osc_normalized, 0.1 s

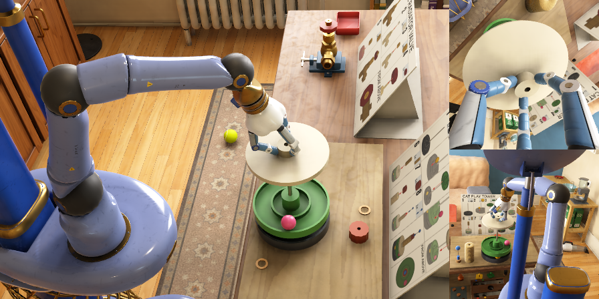R 465 220 294, 28 17 -94, 80 50 33, 37, tips 0 -22 145, 25 13 146, -26 14 146. Base. Camera 796 -711 1311, -32 62 -71, 93 33 -13

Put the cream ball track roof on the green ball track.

[-0.002, 0.000, -0.007, 0.000, 0.000, 0.000, 0.69, 0.000, -0.013, 0.000, 0.012, 0.001, 0.006, -0.006, 0.010, 0.001, 0.000, 0.000, 0.000]
